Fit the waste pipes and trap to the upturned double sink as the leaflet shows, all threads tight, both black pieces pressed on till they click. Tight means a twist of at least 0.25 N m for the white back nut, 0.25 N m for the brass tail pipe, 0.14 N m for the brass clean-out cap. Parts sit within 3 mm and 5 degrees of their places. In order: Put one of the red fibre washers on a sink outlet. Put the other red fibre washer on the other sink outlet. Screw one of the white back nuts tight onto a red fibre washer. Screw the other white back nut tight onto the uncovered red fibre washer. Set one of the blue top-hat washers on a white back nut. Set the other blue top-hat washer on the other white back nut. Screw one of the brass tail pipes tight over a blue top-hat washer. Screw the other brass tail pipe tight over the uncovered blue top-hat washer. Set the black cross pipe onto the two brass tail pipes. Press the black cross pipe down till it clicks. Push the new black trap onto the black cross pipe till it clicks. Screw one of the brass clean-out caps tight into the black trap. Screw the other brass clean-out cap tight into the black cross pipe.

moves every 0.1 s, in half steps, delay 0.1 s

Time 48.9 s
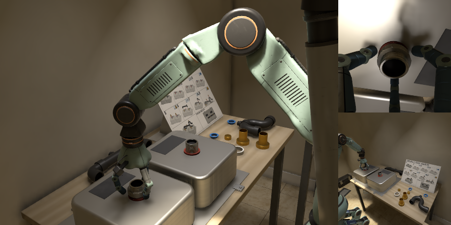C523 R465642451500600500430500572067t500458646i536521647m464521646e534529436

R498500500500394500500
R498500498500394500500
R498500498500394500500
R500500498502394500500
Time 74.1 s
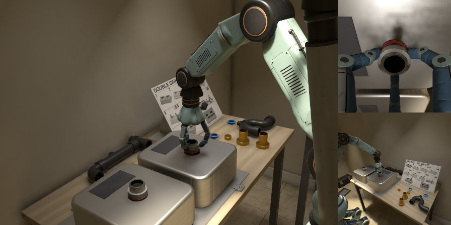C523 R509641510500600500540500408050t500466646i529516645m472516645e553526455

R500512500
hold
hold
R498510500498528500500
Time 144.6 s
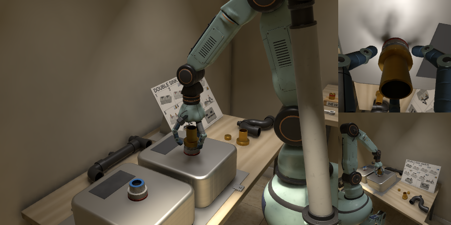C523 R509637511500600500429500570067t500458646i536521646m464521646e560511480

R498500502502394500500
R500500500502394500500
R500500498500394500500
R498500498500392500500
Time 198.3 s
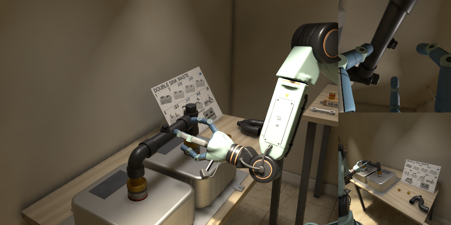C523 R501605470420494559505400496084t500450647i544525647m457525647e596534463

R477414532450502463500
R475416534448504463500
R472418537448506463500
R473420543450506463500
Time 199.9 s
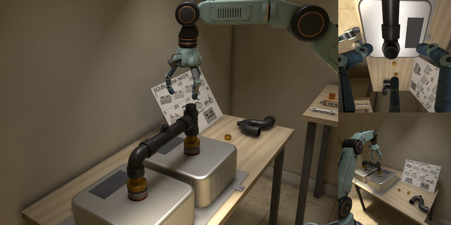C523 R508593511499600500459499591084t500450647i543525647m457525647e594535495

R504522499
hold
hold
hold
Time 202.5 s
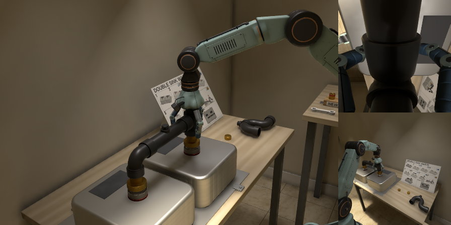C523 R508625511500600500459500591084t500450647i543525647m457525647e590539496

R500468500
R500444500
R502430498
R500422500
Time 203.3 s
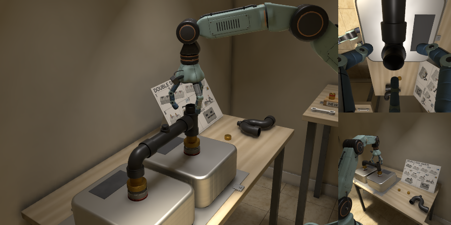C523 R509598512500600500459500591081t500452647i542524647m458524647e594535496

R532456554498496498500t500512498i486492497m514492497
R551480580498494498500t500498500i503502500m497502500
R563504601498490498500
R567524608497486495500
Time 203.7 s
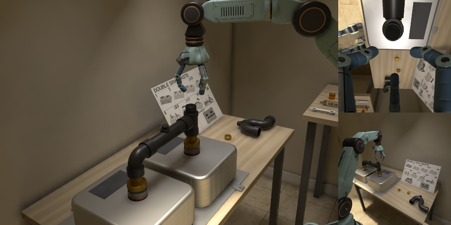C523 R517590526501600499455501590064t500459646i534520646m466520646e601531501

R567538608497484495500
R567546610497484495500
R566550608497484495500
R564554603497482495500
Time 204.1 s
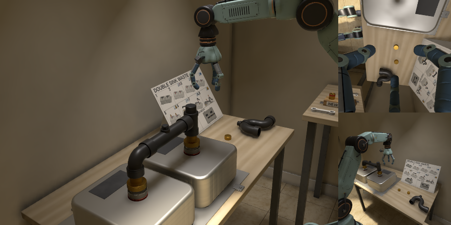C523 R532599550504600496445506583075t500454646i539523646m461523646e605530511

R564558603499482496500
R566560604499484496500
R565562601497484495500
R561564599497484495500
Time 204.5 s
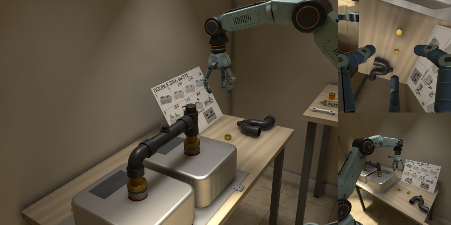C523 R546611572508599494435510575075t500454646i540523646m461523646e606535522

R563570599497484495500
R562570597496482497500
R560572594496484497500
R560576594496484497500
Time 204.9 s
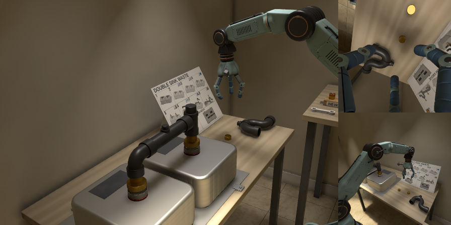C523 R558625592511599492427514567075t500454646i540523646m461523646e606543532

R561582592496486497500
R560584586498488498500
R552584572500492498500
R544582556
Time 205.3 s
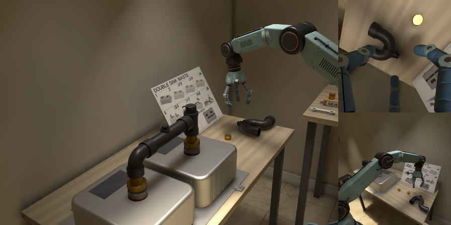C523 R572642611514598489421518558075t500454646i540523646m461523646e608558547

R528566532
R512542509
R504522499
hold
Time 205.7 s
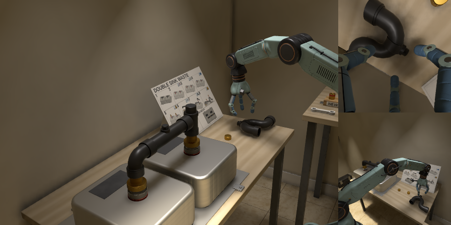C523 R578657619515598490420518557075t500454646i540523646m460523646e609568553

hold
hold
hold
hold
R500512498
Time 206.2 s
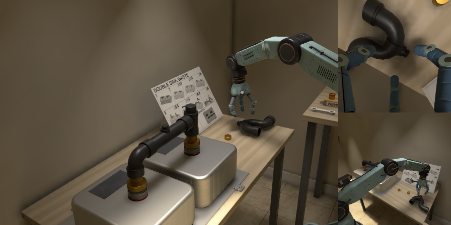C523 R578657619515598490420518557075t500454646i540523646m460523646e609568553

R501526496
R505544495
R508558493t500505500i496497500m504497500
R507554495
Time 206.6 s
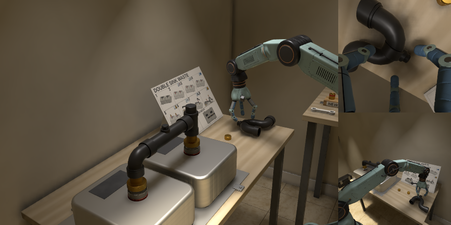C523 R579666618515598490420518557074t500455646i539523646m461523646e609570554

R507544495i496497500
R505528497t500501500i499499500m501499500
R502516498t500508499i490494498m510495498
R500508500t500502500i498499500m502499500
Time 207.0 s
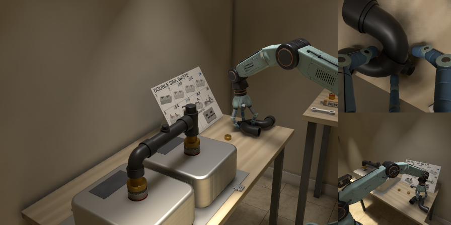C523 R580673618515598490420518557064t500460646i535520646m465520646e608573555

Rt500508499i490494498m510495498
Rt500498501i503502501m497502501
Rt500500501i497498501m503498501
Rt500498500i502501501m502498501
Rm504498500
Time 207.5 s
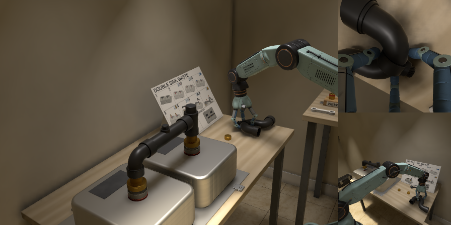C523 R580674618515598490420518557056t500463647i531518647m469518646e608573555

Rt500501500i499500500m501500500
Rt500515496i483490494m515491494
Rt500527491i467481484m530483484
Rt500535484i460477474m538478474
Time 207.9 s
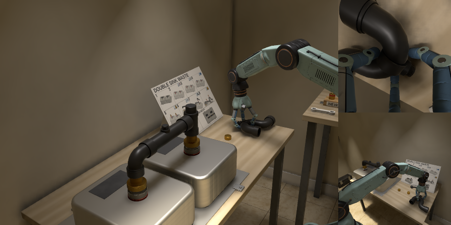C523 R580674618515598490420518557051t500464646i529517646m473516646e608573555

Ri463477475m536478475
Rt500532485i466478477m534478477
Rt500530486i467478478m532479478
Rt500529487i468478479m531479479
R500496500i469478480m530479480
R500482500t500529488
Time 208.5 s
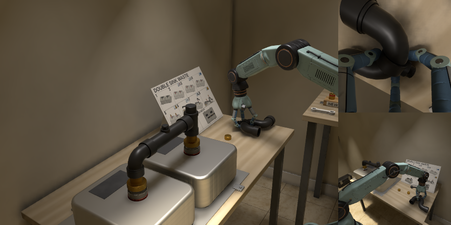C523 R580673618515598490420518557045t500466646i525517645m476516645e608573555

R500464498m530479481
R500434492t500528488i470478481
R496406481
R492390460
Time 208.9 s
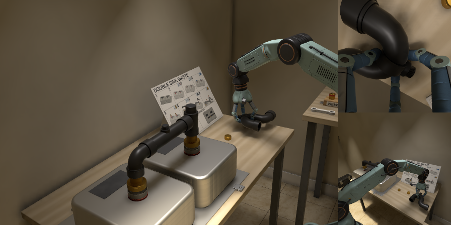C523 R580660616514599490420517557046t500466646i525516645m476515645e610563551

R486392438
R479394422
R475398415m529479482
R473402413
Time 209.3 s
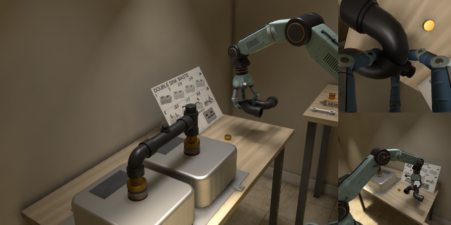C523 R576637600514599491420517557046t500466646i525516645m476515645e611544537

R470406410
R464412409
R460414408500500502500i471478481m528479482
R461420414506500509500
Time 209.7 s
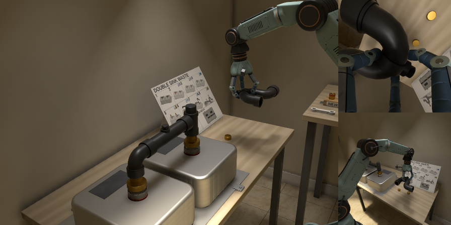C523 R569617580513599492420516558046t500466646i525516645m476515645e614530522

R462424419512500519500
R461430420520500531500
R462438427528500541500t500530487i471477481m529478481
R461442431531500545500
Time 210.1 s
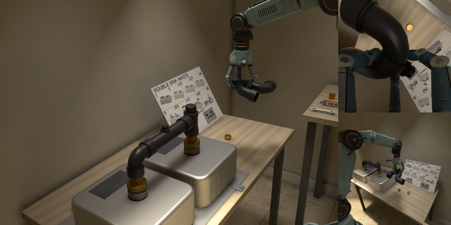C523 R561604565495600504419494558046t500466646i525516645m476515645e622519508

R463444433532500543500
R459446434532500543500
R458448438530498543500
R458452444530500541500
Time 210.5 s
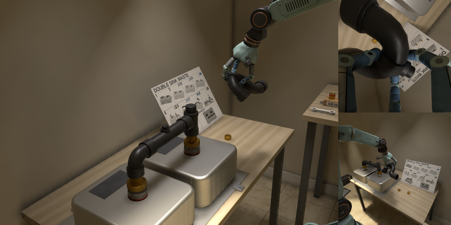C523 R550590550459586531430449550046t500465646i525516645m476515645e645509486

R456456446528500541500
R459464451523498535500
R467472461519498528500
R472478470516500524500
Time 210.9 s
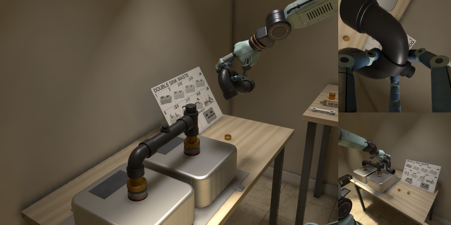C523 R542582541440567544445426539046t500465646i525516645m476514645e654508483

R473480472514500521500
R469480471516500522500i471476481
R466478468519500524500
R462476466521500529500
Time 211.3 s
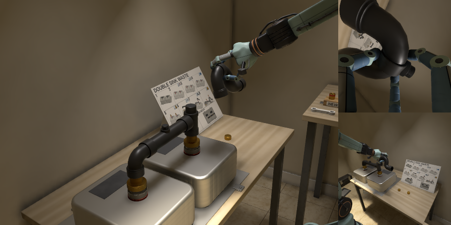C523 R534577533429548552460412527046t500465646i525515645m476514645e655508485

R453472462520500531500
R436468452522500533500
R430472445522500531500t500532486i470477480m529478481
R438490452514498519500
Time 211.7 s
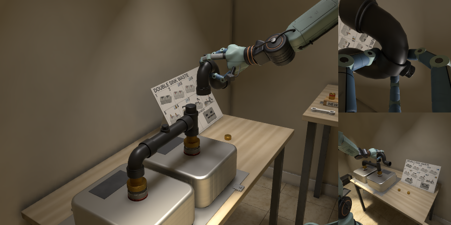C523 R521570523421522558482402513046t500465646i526515645m476514645e644509488

R456508468506498509500
R480522486
R495524497
hold
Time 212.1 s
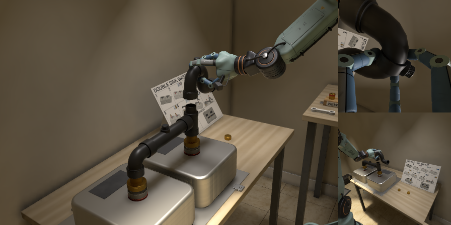C523 R515573518420517557486401510046t500465646i526515645m476514645e635511488

hold
Ri471477481m528478481
hold
R500504500500500498500
R502510500499500496500
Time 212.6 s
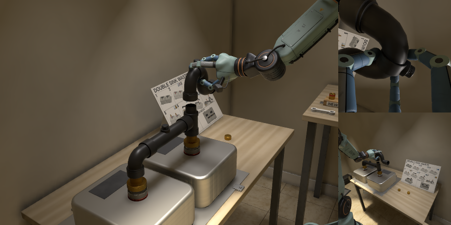C523 R515574519420517557486402510046t500465646i526515645m476514645e635511488

R502516502497500495500
R502520502497502495500
R500522500
R500520500498500498500
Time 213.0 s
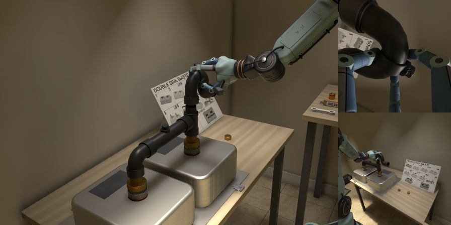C523 R515578519421521558483402512046t500465646i526515645m476514645e633511488

R500516500
R502516500
R500516500
R500516500i473476481m528478481
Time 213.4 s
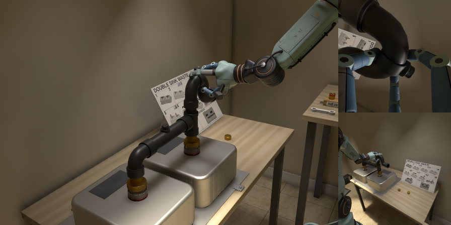C523 R515582519421521557482402512046t500465646i525515645m475513645e631512488

R502510500
R502504500
hold
hold
R502506500t500533485i473475481
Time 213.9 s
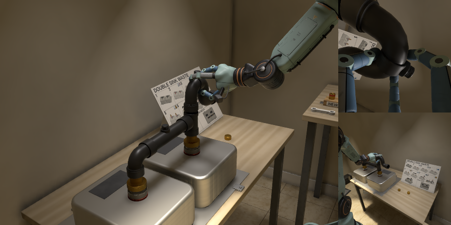C523 R515584519421521557482402512046t500464646i525515645m475513645e630512488

R502512500
R500516500
R502522500
R502528500t500534484
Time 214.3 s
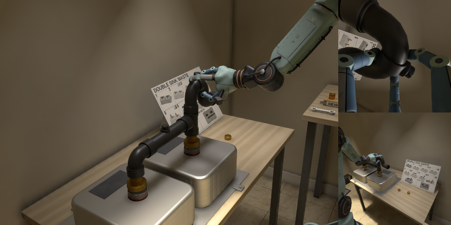C523 R515585519421520557483402512046t500466645i526516645m476515645e628513487

R502534500t500531486i465479477m533480478
R502536500
R502536500t500525488i466475478m532476479
R502532500t500521490i468472479m531474480
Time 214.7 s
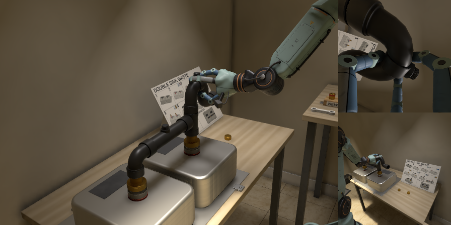C523 R515588519420519558485402511047t500474644i525525645m476524645e626514487

Rt500519491i469471481m530473481
hold
Rt500517492i469471482m529472482
R500524500t500516492i470471482m528472483
R500516500
R500506502t500515493i471472483
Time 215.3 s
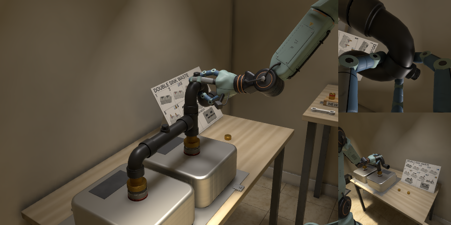C523 R515588519420519558485402511047t500475644i525526645m476525645e626514487

R500498502m528474484
R502492500t500514494i477480489m523483489
R502494500t500507498i492495498m508496498
R502496500t500503499i501504500m499504500
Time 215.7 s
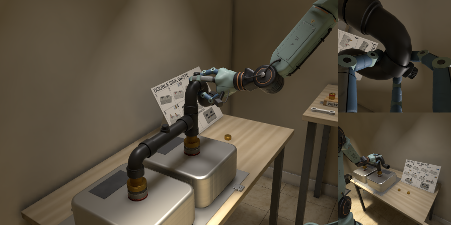C523 R515586519421521557483402512046t500470645i525521645m476519645e628513487

R502496502t500502499i503505500m497506500
Rt500500499i505506500m495506500
Rt500489500i512504501m488504501
Rt500487500i510500501m488500501
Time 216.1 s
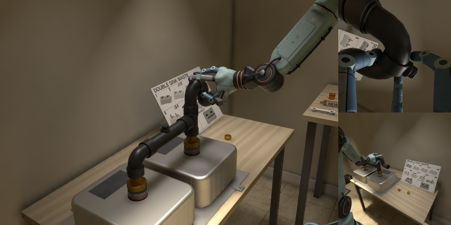C523 R515586519421522557482402512054t500467646i528525646m474524645e628513487

R500500500t500486500i508497501m490498501
Rt500494500
R500500498t500500501i502498500m497498500
R510498492i501499500
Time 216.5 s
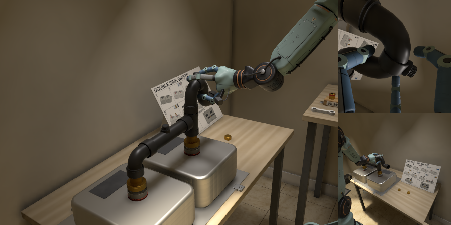C523 R515586519421522557482402512074t500453646i538524647m463524646e629513488

R522496484m499499500
R538490473
R550486463
R557486461
